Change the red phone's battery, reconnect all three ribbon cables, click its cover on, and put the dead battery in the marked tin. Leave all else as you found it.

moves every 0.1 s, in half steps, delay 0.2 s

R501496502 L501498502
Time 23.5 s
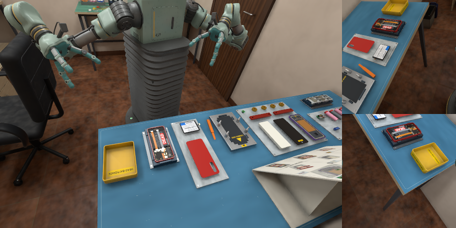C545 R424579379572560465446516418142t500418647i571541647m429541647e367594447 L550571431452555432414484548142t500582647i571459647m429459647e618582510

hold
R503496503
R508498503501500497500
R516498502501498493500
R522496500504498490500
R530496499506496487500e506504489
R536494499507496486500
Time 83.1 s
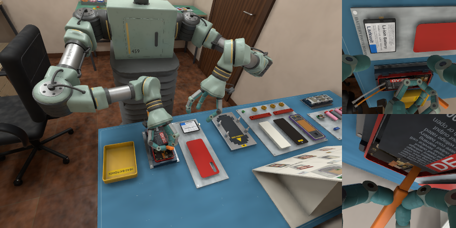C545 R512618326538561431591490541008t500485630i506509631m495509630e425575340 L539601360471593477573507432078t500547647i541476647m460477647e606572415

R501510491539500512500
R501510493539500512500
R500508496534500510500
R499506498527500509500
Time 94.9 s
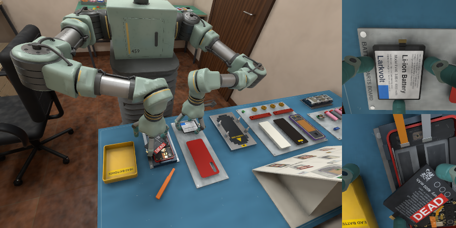C545 R494623337492600501590508458095t500439646i551528646m460525647e429550337 L534628364500600500575500434066t500541646i536479647m465480646e594576399

Lt500496498i493505498m507503498
Lt500492498i488508497m512506497
R498492501 L498490501t500490497i487508496m513507496
R498480501 L498478501t500490498m511506497
R496464500500498500500 L496462500498504501500
R493446499499494498500 L492448497500510500500i488508497
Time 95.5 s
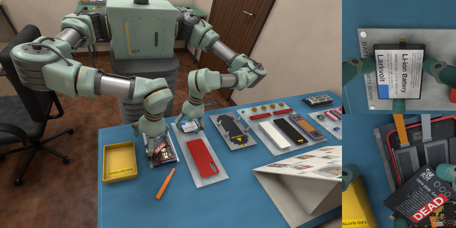C545 R494622337492600501590508458095t500439646i551528646m460525647e429549337 L534627364500600500575500434062t500540646i534480646m468481646e594576399

R484442493497484499500 L486446493499520498500
R474448484496472500500 L480450482499532498500
R463464476494462500500e461502498 L476464477499540498500
R457476472493456499500e452514498 L473472474500546500500
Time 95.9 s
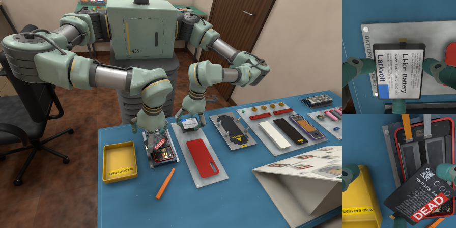C545 R492614336492600499593507464095t500439646i552528646m460525647e427543338 L532619362500600500568500427062t500540646i534480646m467481646e593570395

R456484470493454499500 L471478475500546500500
R456486470493454499500 L471478475498548501500
R456486470493452499500 L471480475497546499500
R457486472493452499500 L473480474497548499500
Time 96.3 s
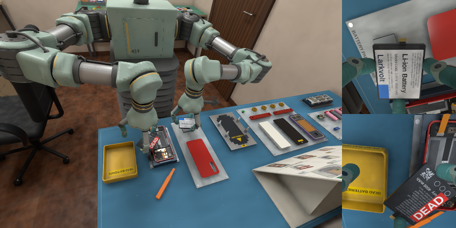C545 R485611330494600494599505489095t500439646i552528646m460525647e418545337 L528615358500600500547500412062t500540646i534480646m467481646e589565391

R454486471493452499500 L471482477499546498500i489509497
R456486470492454501500 L471484477499546498500
R456486470491454504500 L470486478499546498500
R457486472489454504500 L468488478497548499500
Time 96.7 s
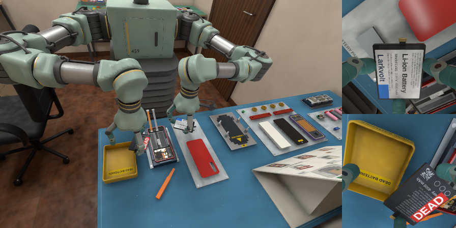C545 R478609325497599489598505517095t500439646i552528646m460525647e409548338 L523612353501600499521499402062t500540646i534480646m468481646e585560386

R457486472491454504500 L469490482500548500500
R457484472491454504500 L467492483500548500500
R457484472491454504500 L466494485499546498500
R460486475491456504500 L464498484497546499500
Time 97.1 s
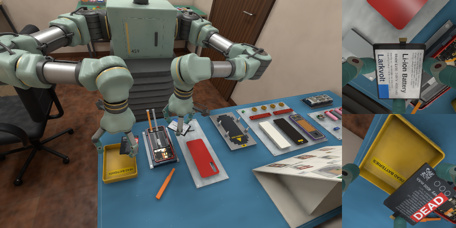C545 R471607320499599483592508539095t500439646i552528646m460525647e403549339 L519611350501600498497498400062t500540646i534480646m468481646e581557383

R465488477491464504500 L462500487497546499500
R476490484494474502500e479524506 L463504489499546498500e468500480
R486494491496484501500e488518503 L462504491499546498500
L462506491499548498500
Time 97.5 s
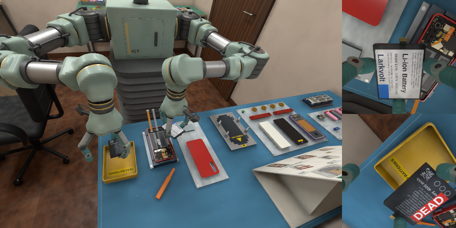C545 R464605315502597478578512561095t500439646i552528646m460525647e395553341 L512611347501600497467498406062t500540646i534480646m468481646e575554379

L462506491500546500500
L464504491500544500500
L471504492500536500500
L479502496497526499500i489509497m509506498
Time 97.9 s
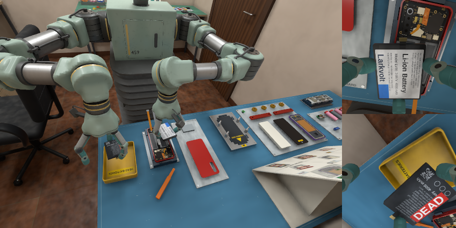C545 R463605314502597477576513563095t500439646i552528646m460525647e394554342 L505613345501600497443498418062t500540646i534480646m468481646e569554375

L487500499498516501500
hold
hold
hold
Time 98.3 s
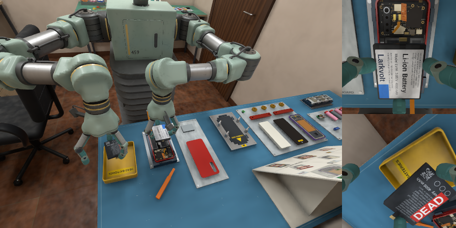C545 R463605314502597477576513563095t500439646i552528646m460525647e394554342 L502613344501600496433498426062t500540646i534481646m467482646e566554374

L501498502500500500500
hold
R501496504
R504494505
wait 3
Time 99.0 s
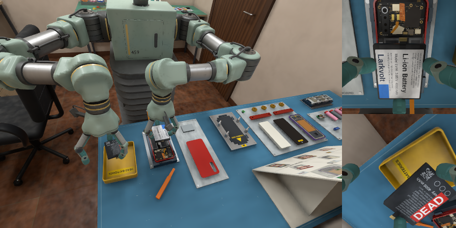C545 R464605315502597477576513563095t500439646i552528646m460525647e394554341 L502614344501600497433498426062t500540646i534481646m467482646e566554374

hold
L498508505
L494518507499500498500
L491532510
L492538507
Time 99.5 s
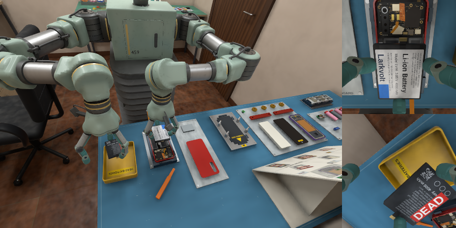C545 R464605315502597477576513563095t500439646i552528646m460525647e394554341 L502615344501600497433498426062t500540646i534481646m467482646e566555374

L494538507
L497530503
L499518503
L501506502
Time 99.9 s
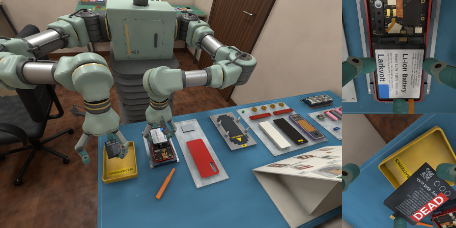C545 R464605315502597477576513563095t500439646i552528646m460525647e394554341 L501621345502600497433499426062t500540646i534481646m467482646e565559373

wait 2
Lt500495499i494505498m504503499
Lt500499500i499500500m500500501
Lt500501500i501499500m499499500
Lt500502500i502498500m497498500
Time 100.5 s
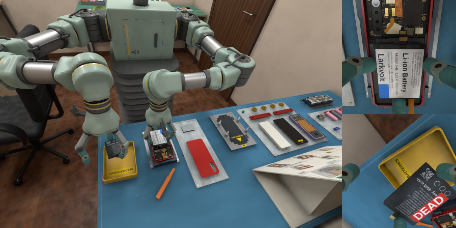C545 R464605315502597477576513563095t500439646i552528646m460525647e394554341 L500622345502600497433499426063t500541646i535481646m468482646e565559373

Lt500504500i503498500m496497500
Lt500502500
Lm495497501
Lm495497501
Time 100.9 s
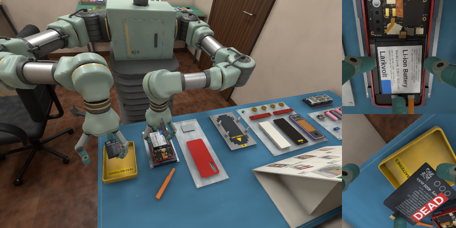C545 R464605315502597477576513563095t500439646i552528646m460525647e394554341 L501622345502600496433498426068t500545646i538479647m467481645e565559373

L501492504m494497501
L501482504m493496501
L501472504m493496501
L501466502
L501470502m499499500
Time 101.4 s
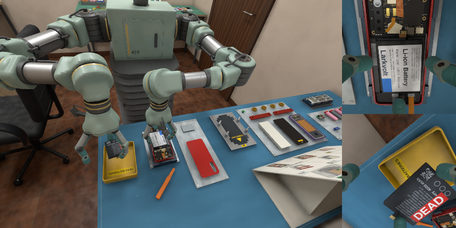C545 R464605315502597477576513563095t500439646i552528646m460525647e394554341 L501620345502600496433499426072t500544646i539478647m462478646e565558373

hold
Li500499500
hold
Lt500501500
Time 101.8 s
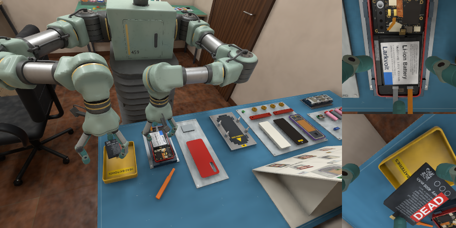C545 R464605315502597477576513563095t500439646i552528646m460525647e394554341 L501617345502600496433498426074t500545646i539478647m461477646e565556373

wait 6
L503496501496500500500t500492500i493504500m507504500
L503492501490500497500t500488500i490506500m510506500
L503488497483500494500t500488500i490506500m510506500
L504482494475500491500t500488500i490506500m510506500
L505478491468500489500t500488500i490506500m510506500
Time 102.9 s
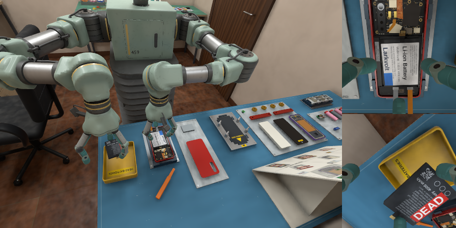C545 R464605315502597477576513563095t500439646i552528646m460525647e394554341 L501616345503600492433496426055t500535646i531482647m468482646e565555373

L504476490463500489500t500488500i490506500m510506500
L504476490461500490500t500488500i489506500m510506500
L503480492465500488500t500495500i495503500m509505500
L504484494473500491500t500495500i495503500m504502500
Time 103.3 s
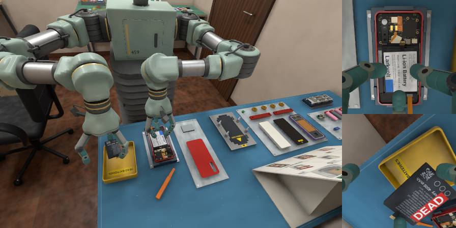C545 R464605315502597477576513563095t500439646i552528646m460525647e394554341 L502613342509596473432486428028t500521647i520489647m480488647e565550373

L503488497481500495500t500499500i499501500m502501500
Lt500492497i490506496m508504496
Lt500499500i498501500m502501500
Lt500493497i491505495m509505496
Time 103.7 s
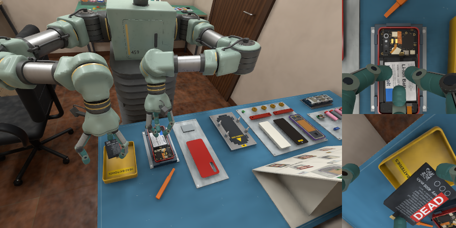C545 R464605315502597477576513563095t500439646i552528646m460525647e394554341 L502611340513591460432479430017t500516646i515492646m485492646e563547373

Lt500503502i502498502m498499502
hold
hold
Li502499501
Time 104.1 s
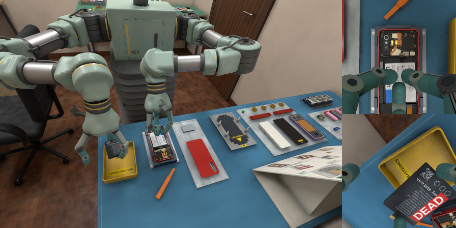C545 R464605315502597477576513563095t500439646i552528646m460525647e394554341 L502611340513591460432479430012t500514646i511493646m488493646e563547373

Li501500500
L501502502499500498500
L500510500
L500526500
L497542499
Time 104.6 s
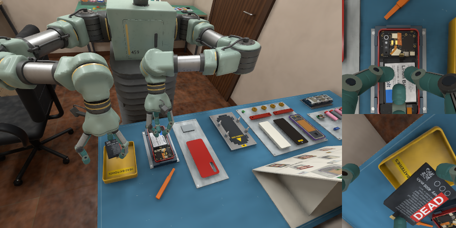C545 R464605315502597477576513563095t500439646i552528646m460525647e394554341 L502611340513591460432479430015t500516647i513492647m486492647e563547373

L498550501
L499548503e497526497
L501540502e495520498
L501534502e499516498
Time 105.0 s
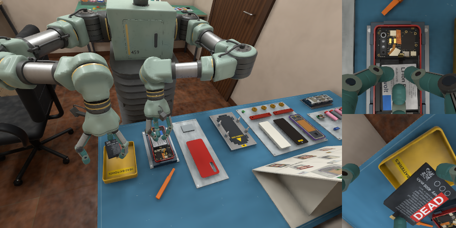C545 R464605315502597477576513563095t500439646i552528646m460525647e394554341 L502619340514591460431479430015t500516647i513492647m486492647e562552372

L501532502e497518499
L503530501e497514499
L504520500m493497504e499504498
L504504500m489495506e500486500
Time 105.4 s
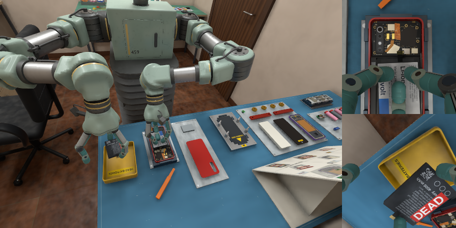C545 R464605315502597477576513563095t500439646i552528646m460525647e394554341 L501623340513590459431479430010t500516647i514492647m494496642e561553372

L504480499m488494507
L504452500t500500499m486493507
L497426519m486492507
L485412549m494496503
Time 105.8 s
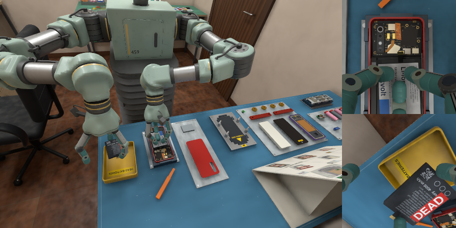C545 R464605314502597478576513563095t500439646i552528646m460525647e394554341 L502621340514591460431479430015t500516647i514492647m487493647e561549372

L472416580m502501499
L463424601t500500501m505503498
L457442614
L458460622m503501498
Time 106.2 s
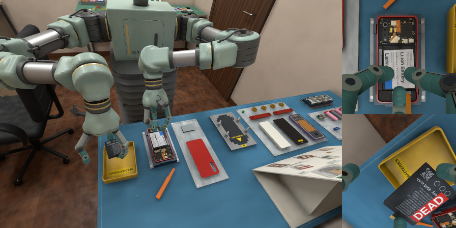C545 R464605315502597477576513563095t500439646i552528646m460525647e394554341 L498608350513590459431479430018t500516646i514492647m483491648e558539372

L456482627
L459504630m501500499
L463532618
L472566593
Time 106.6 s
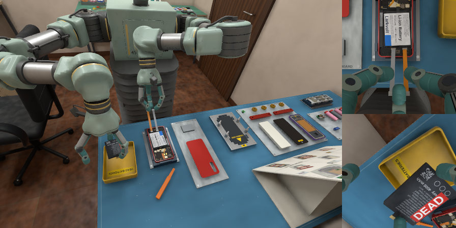C545 R464605315502597477576513563095t500439646i552528646m460525647e394554341 L491603370514590459431479430016t500516647i514492647m486492646e545534369

L486580546
L505572491
L520542449
L529508426
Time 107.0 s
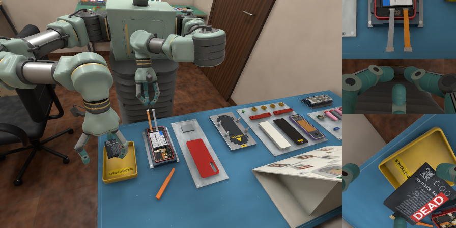C545 R464605315502597477576513563095t500439646i552528646m460525647e394554341 L487615381514590460431479430016t500516647i514492647m486492646e534543366

L531480421
L529462422
L526460421e570480519
L526466421
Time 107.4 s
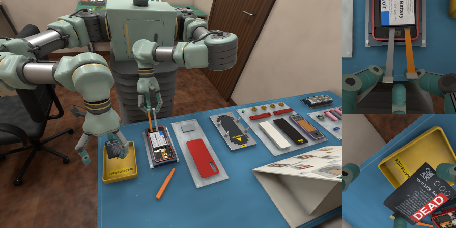C545 R464605315502597477576513563095t500439646i552528646m460525647e394554341 L491616369514591460432480430016t500516647i514492647m486492646e543543367

L528478418
L531488416
L535498415
L539508413
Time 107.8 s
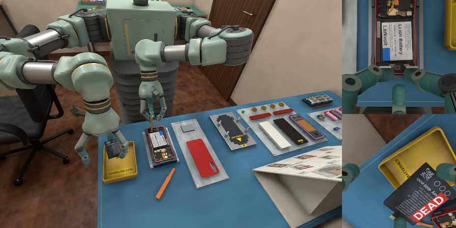C545 R464605315502597477576513563095t500439646i552528646m460525647e394554341 L496611354514591460432480430016t500516647i514492647m486492646e555539371

L543518414
L545522413
L542528421
L536532434
